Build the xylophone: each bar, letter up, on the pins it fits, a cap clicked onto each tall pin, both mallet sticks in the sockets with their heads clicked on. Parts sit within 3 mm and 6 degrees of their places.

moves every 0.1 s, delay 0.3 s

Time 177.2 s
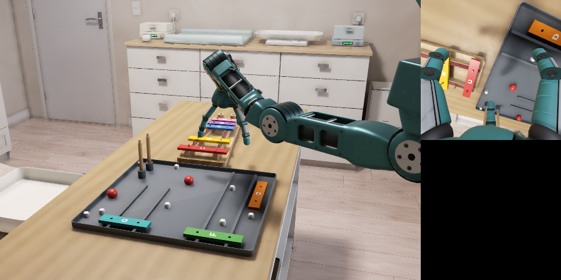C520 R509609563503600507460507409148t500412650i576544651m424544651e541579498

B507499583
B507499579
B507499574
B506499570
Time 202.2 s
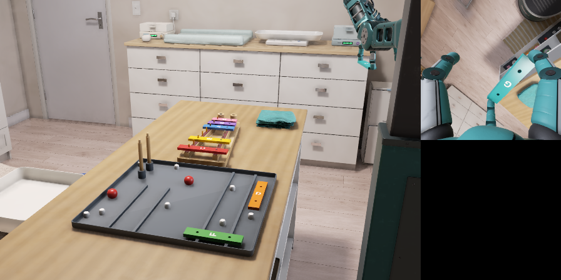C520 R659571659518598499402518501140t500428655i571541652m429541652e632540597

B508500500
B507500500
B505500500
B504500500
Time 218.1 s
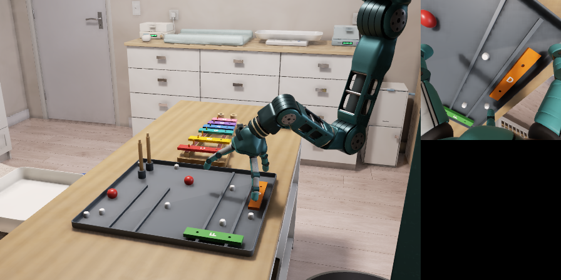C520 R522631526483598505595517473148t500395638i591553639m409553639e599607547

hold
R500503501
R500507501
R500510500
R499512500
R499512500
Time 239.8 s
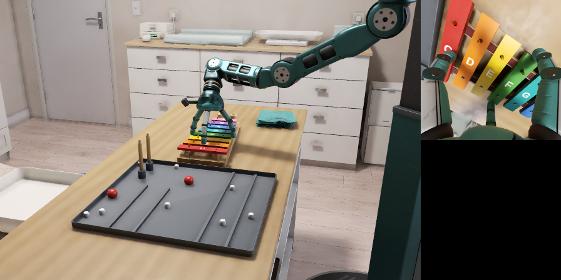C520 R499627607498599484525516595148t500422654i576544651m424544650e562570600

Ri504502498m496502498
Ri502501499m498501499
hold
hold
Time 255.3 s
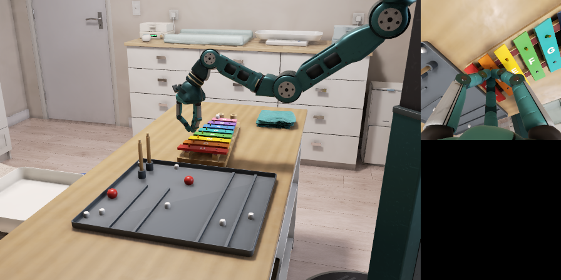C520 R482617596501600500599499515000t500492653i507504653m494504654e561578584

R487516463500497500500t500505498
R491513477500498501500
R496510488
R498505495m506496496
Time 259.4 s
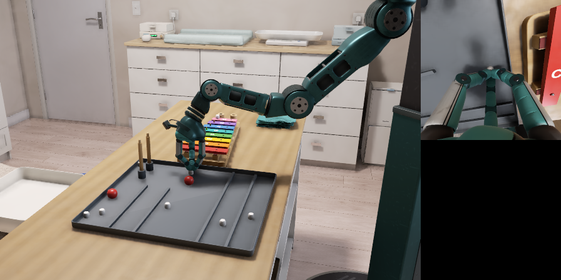C520 R485635560501600500587499549000t500492653i507504653m494503654e565585566

Rt500511494i485492491m515491490
hold
R500498500500499500500t500508496i489494493m511493493
R500492500500496500500t500502497i495497495m505497495
R500485500500492500500t500492499i505503498m495503498
R500476501500485500500t500486499i512507499m487507499
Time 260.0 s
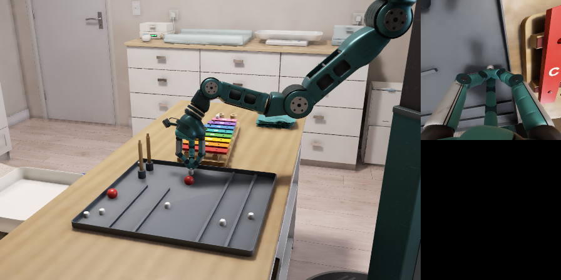C520 R485633560500600500587499549000t500493653i506504653m494503654e565585566

R500469500500479500500t500487500i512507500m487507500
R500462500499474500500t500492501
R500464500499472500500
R500492501500479500500
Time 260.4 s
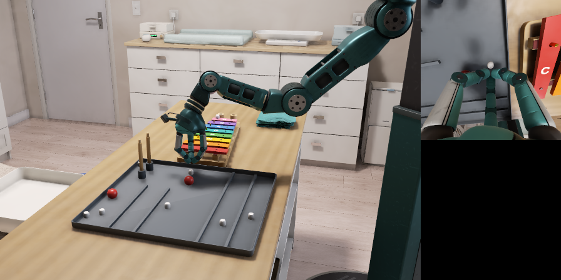C520 R485627560500600501580499560007t500486652i510506651m490506652e563583567

R500524501500489499500m501500500
R501540500
R500538500
R500528500
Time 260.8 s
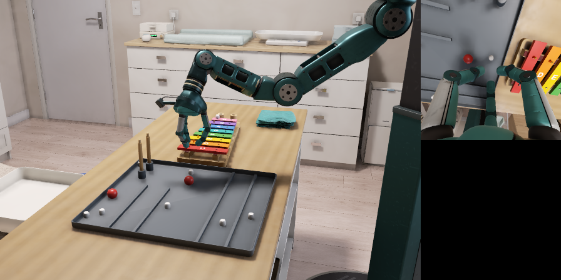C520 R484616560499600500554500584027t500478653i519511652m481511652e558576570

R500517500
R501509500
R501504500
hold
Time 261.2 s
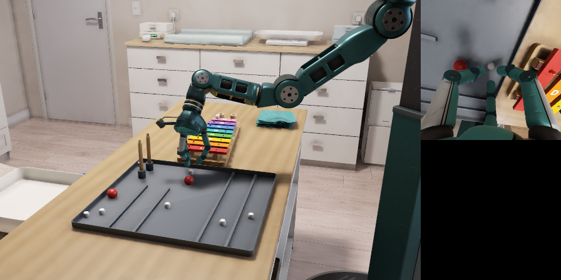C520 R484631560501600500551500586027t500478653i519511652m482511652e559578570

hold
R500500500
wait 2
R498503500
R497506500
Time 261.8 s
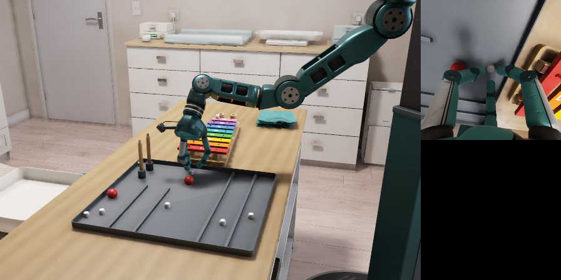C520 R485633560500600500551500586027t500478653i519511652m482511652e559578570

R498509500
R500510500
R500508500
R500505500
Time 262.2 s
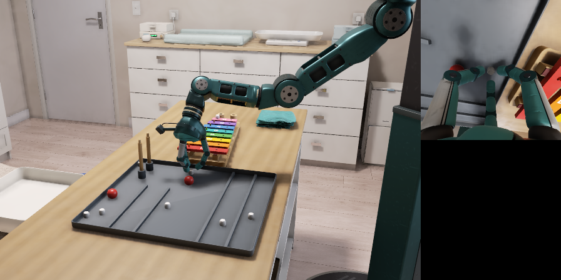C520 R484635560500600500551500586027t500478653i519511652m482511652e559577570

hold
R500501500
Rt500503500i498499500m502499500
Rt500506500i496498500m504498500
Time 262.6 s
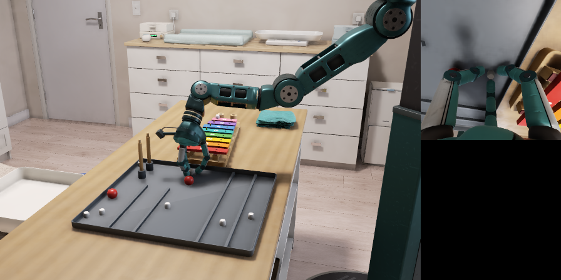C520 R484638560500600500551500586027t500478653i519511652m482511652e558577570

hold
Rt500506500i496498500m504498500
Rt500506500i496498500m504498500
Rt500506500i496498500m504498500
Rt500503500i496498500m505497500
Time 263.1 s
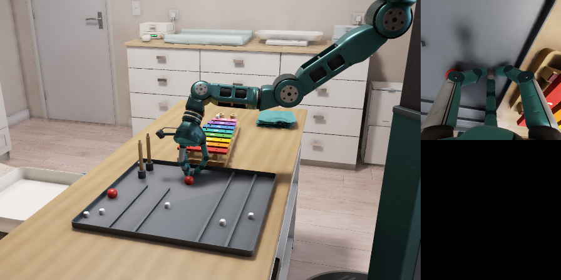C520 R484638560500600500551500586018t500483653i516509652m485509652e558577570

Rt500503498i496498498m504498498
Rt500507496i492495495m509495495
Rt500510494i487493492m513493492
hold
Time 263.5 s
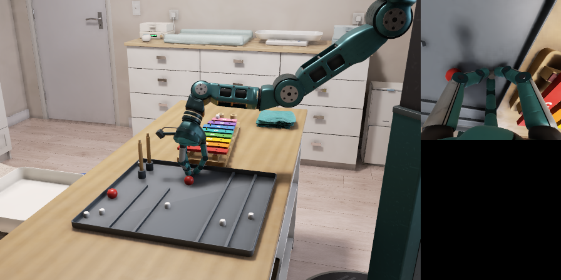C520 R484638559500600500551500586012t500487654i514508653m487507654e558577570

hold
R500492503
R501482506500501500500
R502472512500505500500
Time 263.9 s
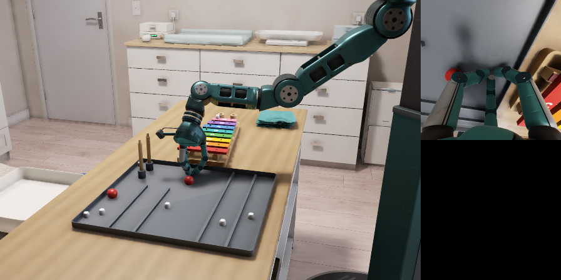C520 R484639560500600500551500586010t500488652i513507652m488507652e559577570

R504466519500509500500
R506459527500512500500
R507456534500515500500
R508460542500518500500
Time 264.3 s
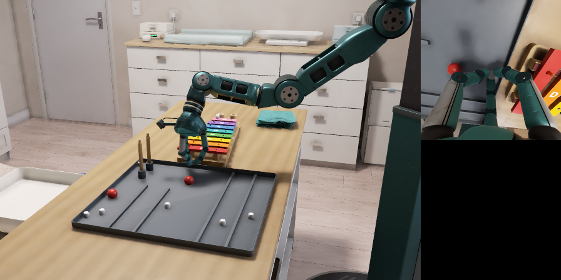C520 R484630563500600500555500583010t500488652i513507652m488507652e559578571

R509469548500519499500
R510480553500519499500
R511489556501520499500
R512496558501520500500
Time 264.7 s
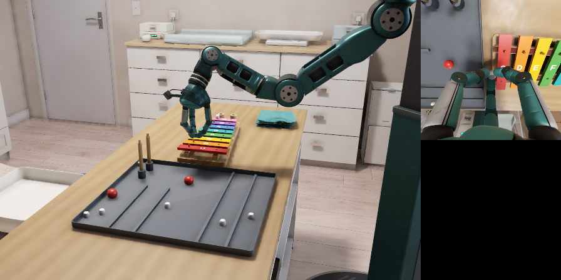C520 R488612579499600500574501568010t500488652i513507652m488507652e561579577

R511499558500520500500
R511500558500520500500
R511500558501520500500
R512501557501520500500
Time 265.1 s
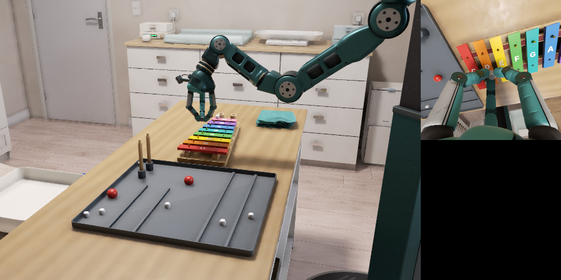C520 R493608604500600500590500543010t500488652i513507652m488507652e564579588

R512502558500519500500
R511506557500518500500
R511513554501516500500
R508522542501513500500
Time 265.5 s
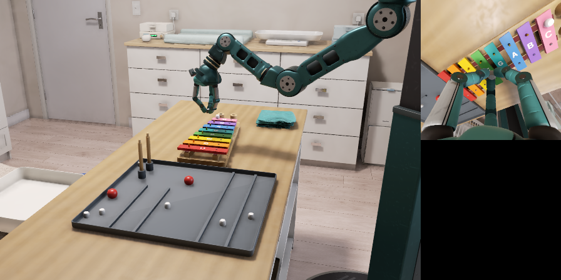C520 R498608629500600500599500514010t500488652i513507652m488507652e567577598

R506527529501510500500
R503523515
R501516506501502500500
R500509502t500508496i488494493m513493492
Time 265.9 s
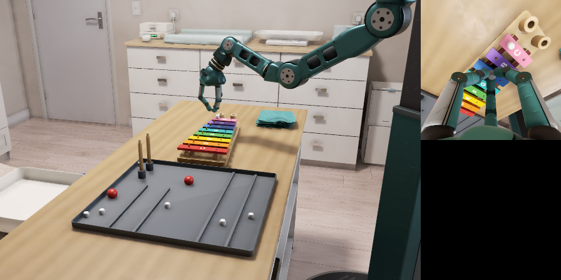C520 R502615650501600499600499492010t500488652i513507652m488507652e570573608

R500504500
R500501500
hold
R500500500
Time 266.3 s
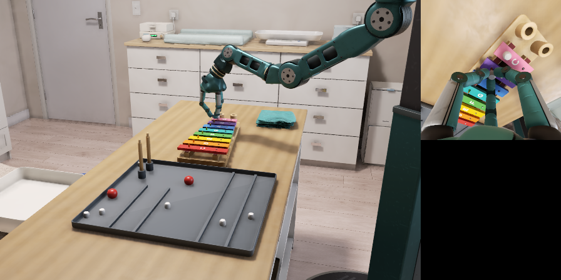C520 R503622653501600500599499488010t500488652i513507652m488507652e571573609

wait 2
R500503499
R500505499500499501500
R500507499
R500507500
R500506500
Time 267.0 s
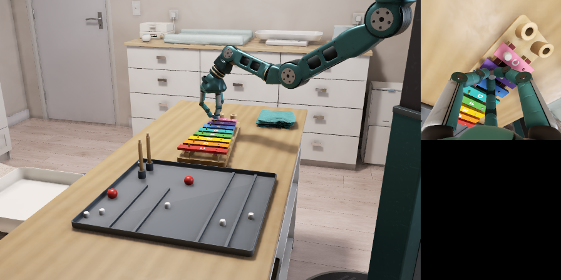C520 R503622653500600500599500488010t500488652i513507652m488507652e571573609

R500505500
hold
R500501500
hold
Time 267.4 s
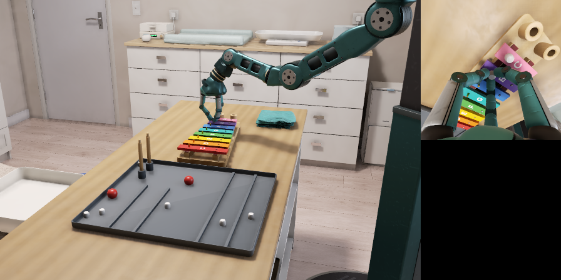C520 R503625652500600500599500489010t500488652i513507652m488507652e571574609

hold
Rt500504498i494497497m507497496
Rt500501500i499500500m501500500
Rt500499500i501500500m499500500
Rt500498500i501501500m499501500
Rt500498500i502501500m498501500
Rt500497500i502501500m498501500
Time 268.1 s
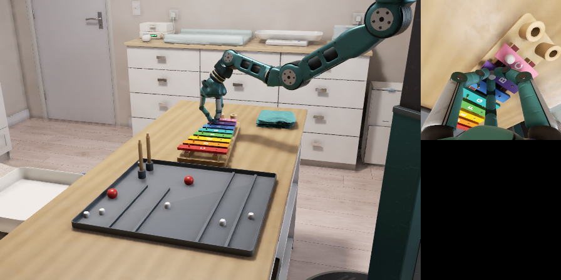C520 R503626652500600500599500489013t500487653i514508652m487508653e571574609

Rt500494500i504503500m496502500
Ri503502500
Rt500496500i501501500
hold
hold
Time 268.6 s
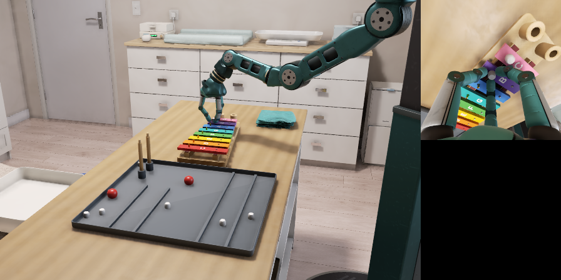C520 R503626652500600500599500489021t500482652i517510652m484509652e571574609

hold
R501492497t500501500m501500500
R501484491500498500500
R501481476500495499500
R501483462500492499500
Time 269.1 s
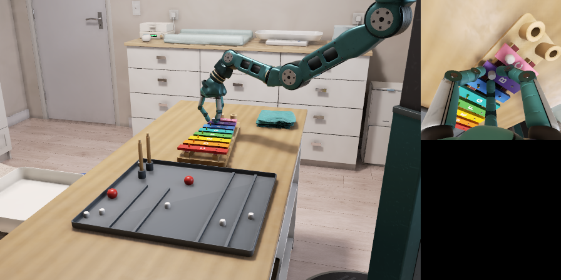C520 R503626652500600500599500489024t500480652i518510652m482510652e571574609

R501488449499488500500
R501493441499486500500
R502498438500484499500
R502500438500483499500i499500500
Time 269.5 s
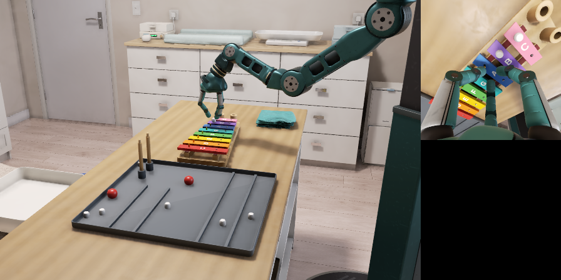C520 R503618640500600501600500498023t500481652i518510652m483510652e572578604

R501500439499483500500
R501500439499482500500
R502500439499481499500
R502500438499481499500
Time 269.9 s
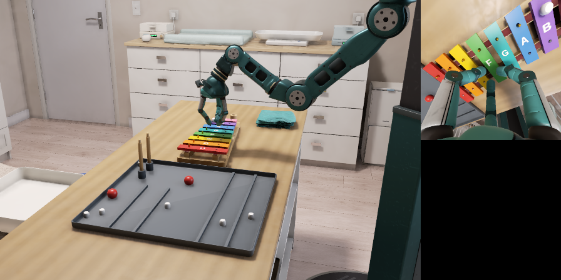C520 R504617613500600501598500522023t500481652i517510652m483510652e574587592

R501500439500480500500
R502501439500480500500
R502500440499480500500
R502500440499480500500
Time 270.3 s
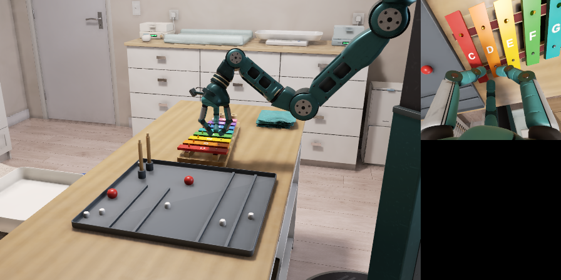C520 R504617587500600501587500549022t500481652i517510652m483510652e575591581

R501500439499480500500
R501500439499480499500
R501500439499480500500
R502500439500481500500
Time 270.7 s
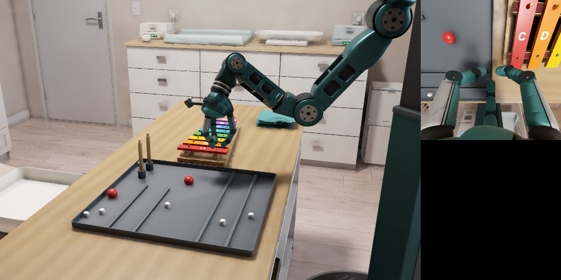C520 R505617560500600501569500573022t500481652i517510652m483510652e574592570

R502501439500482500500
R502502439499482500500
R502506440499482500500
R501510440499483500500
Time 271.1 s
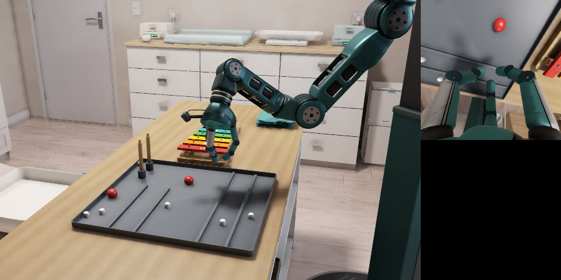C520 R505617534500600501544499590022t500480652i517510652m483510652e571590559

R501515441499484500500
R502518443499485500500
R502519451499488501500
R501518460499491501500
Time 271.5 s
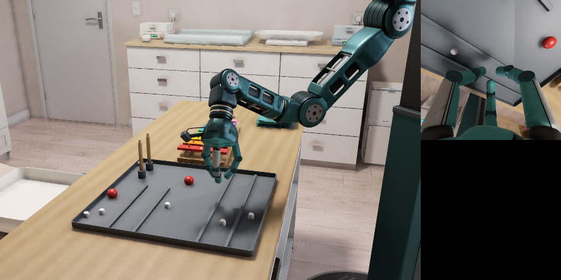C520 R506621507501600501519499598022t500480652i517510652m483510652e568585546

R500515474499495501500
R500510486499498501500
R500506494500499500500
R500502497
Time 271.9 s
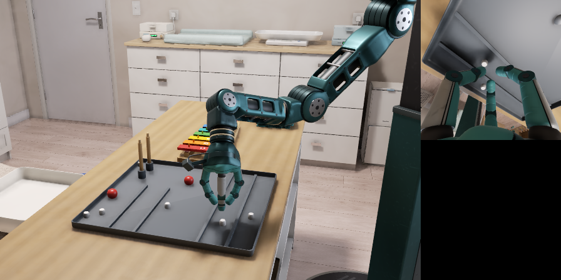C520 R506628487500600500503500600022t500480652i517510652m483510652e566578535

R500501499
hold
hold
hold
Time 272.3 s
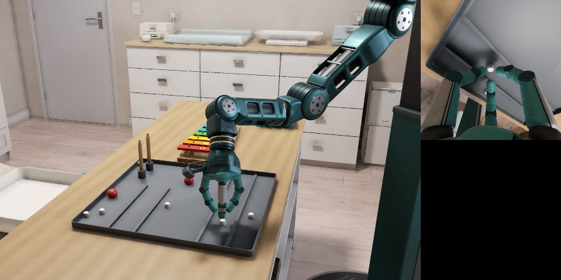C520 R506631484500600501501499600022t500480652i517510652m483510652e565575533

R500504500
R500510500
R501513500
R501514500
R501512500
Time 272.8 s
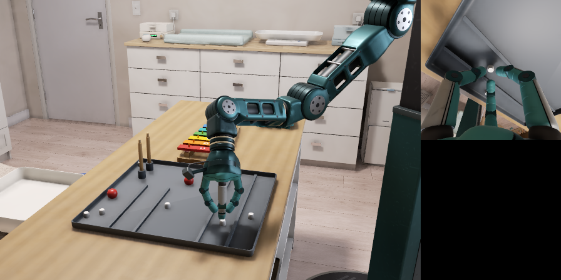C520 R506632484500600500501500600022t500480652i517510652m483510652e565575533

R500508500
R500504500
hold
R500500500499500500500
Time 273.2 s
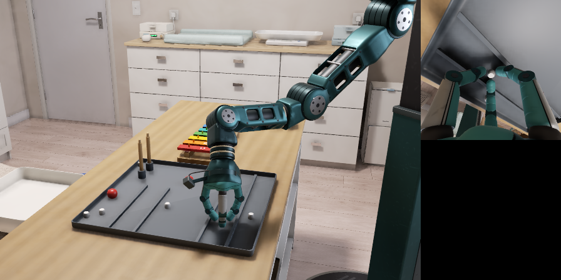C520 R507637484500600500501500600022t500480652i517510652m483510652e565575533

Rt500503500i498499500m502499500
Rt500505500i496498500m504498500
Rt500505500
Rt500505500i496498500m504498500
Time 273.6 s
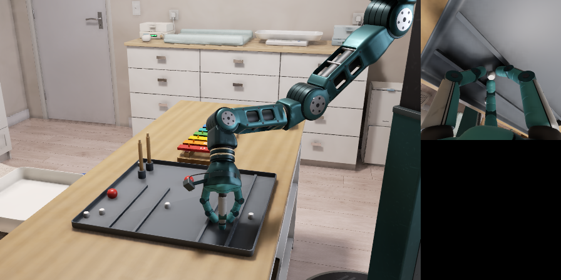C520 R506638484500600500501500600022t500480652i517510652m483510652e565575533

Rt500505500i496498500m504498500
Rt500501500i499500500m501499500
Rt500504498i495497497m506497497
Rt500507496i490494494m510494494
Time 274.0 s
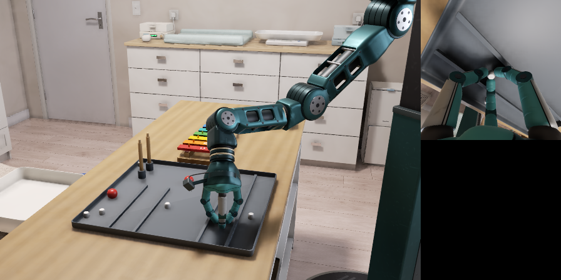C520 R506638484500600500501500600014t500486653i514508652m486508653e565575533

Rt500510494i488493492m513493492
Rt500509495i488493493
hold
Ri489494494
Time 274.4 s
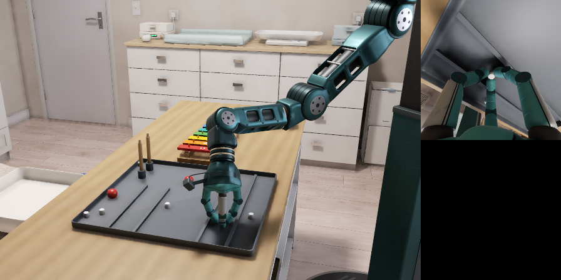C520 R506638484500600500501500600011t500487653i513507652m487507652e565575533

hold
R500499501
R500493506
R500486513500502500500
R499480526500506500500
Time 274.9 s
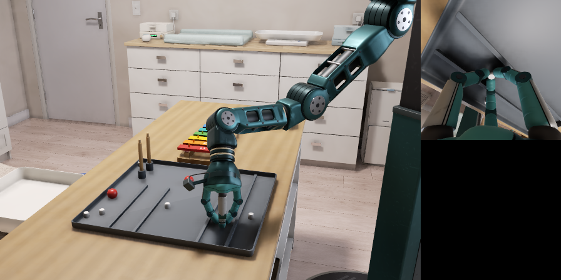C520 R506638484500600500501500600010t500488652i512507652m488507652e565575533

R498477539500509500500
R497476550500513500500
R497476557501516500500
R497477559501517500500
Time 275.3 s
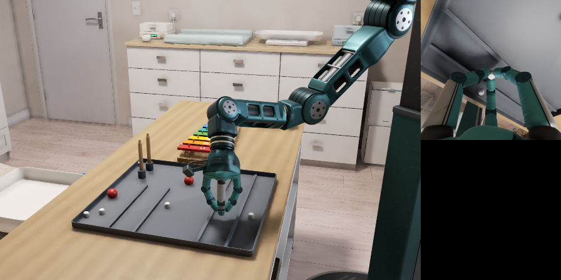C520 R506632492500600499507501600010t500488652i512507652m488507652e567580537

R497478559500518499500
R497481559500520499500
R497484561501521499500
R496488561501521500500
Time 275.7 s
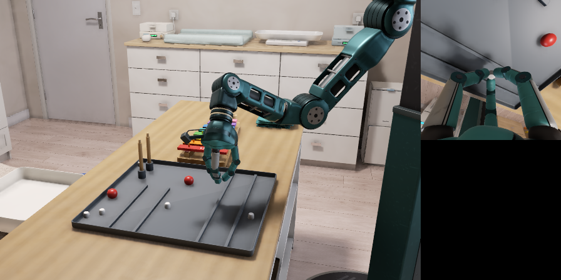C520 R505621517499600499530501595010t500488652i512507652m488507652e570587548

R496492562501521500500
R497496562500521500500
R497499562500521500500
R497501562501522500500
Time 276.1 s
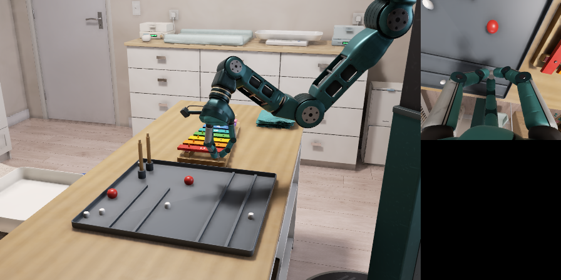C520 R504615543500600499558501581010t500488652i512507652m488507652e571590560

R497501561501522500500
R497500562501521500500
R497499562500521500500
R497500563500521500500
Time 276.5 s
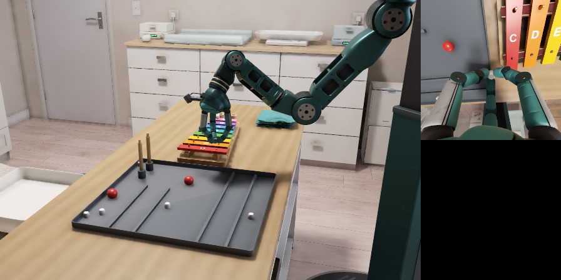C520 R503615570499600499581501558010t500488652i512507652m488507652e573591571

R497500563501520500500
R496500562501519500500
R496500562501518500500
R497502563501518500500
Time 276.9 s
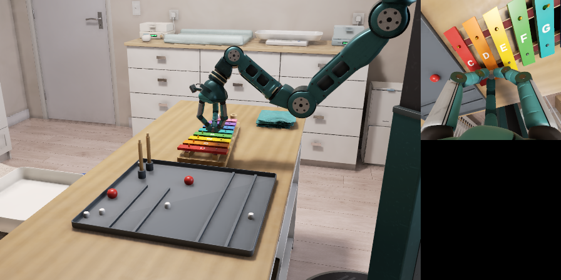C520 R502615597500600499595501530010t500488652i512507652m488507652e573590582

R497504561501516500500
R498508554501513500500
R498511544501510501500
R498512528501506501500
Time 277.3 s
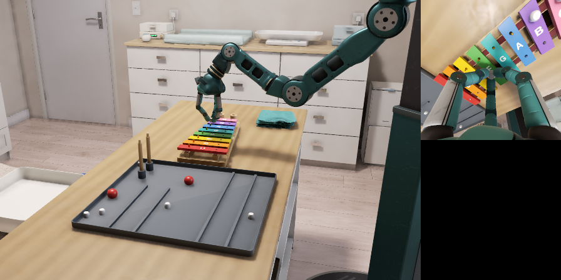C520 R501616625500600499600500503010t500488652i512507652m488507652e572584594

R499511513501503501500
R500508505
R500504502500500500500
R500501501
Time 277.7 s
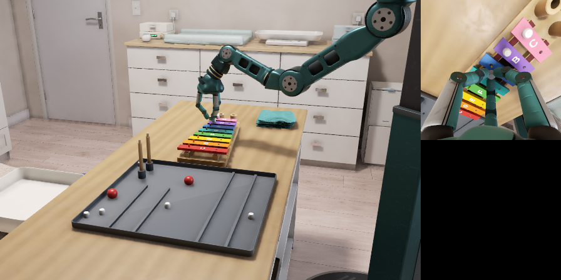C520 R500620641500600500600500490010t500488652i512507652m488507652e570578602

hold
R500501500
hold
hold
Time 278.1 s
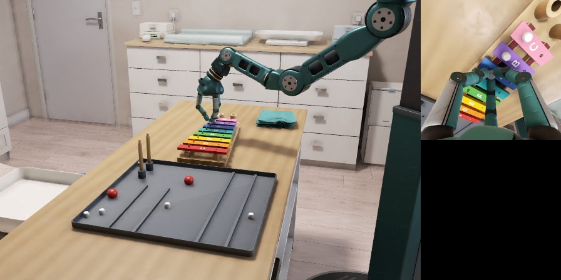C520 R500622642500600500599500490010t500488652i512507652m488507652e571577603

hold
R499502499
R499505498
R499506498
R500506499
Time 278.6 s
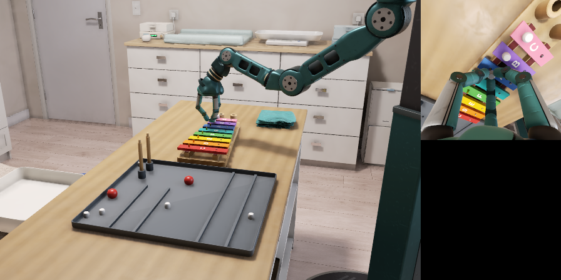C520 R500622642499600500599501490010t500488652i512507652m488507652e571577603

R500506500t500508496i489494494m512494493
R500506500i489494494m512494493
Ri489494494m512495493
Rm512495493
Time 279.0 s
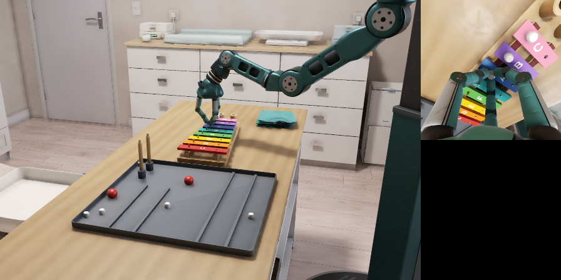C520 R499624641499600500599501490010t500488652i512507652m488507652e571578603

Rm512495494
Rm512495494
Rt500506497i491495496m509496496
Rt500502499i497498499m503499499
Rt500499500i501500500m499500500
Rt500499500
Rt500498500i501501500m498501500
Rt500498500i502501500
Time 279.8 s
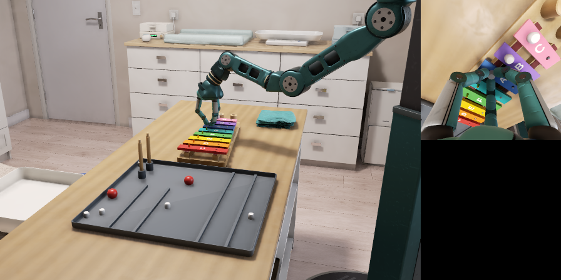C520 R499626642499600500599501490012t500487652i513508652m487507652e571578602

Rt500496500i503502500m496502500
Rm498501500
Rt500497500m498501500
Rt500497500m499501500
hold
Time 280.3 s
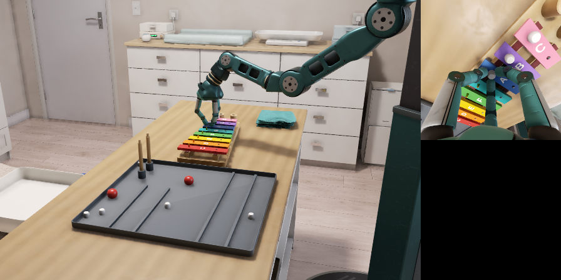C520 R499626641500600500599500490017t500484652i516509652m485509652e571578602

Rm499501500
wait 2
R501492497t500498500i502501500m498501500
R501484491501499500500
R502481477501494499500
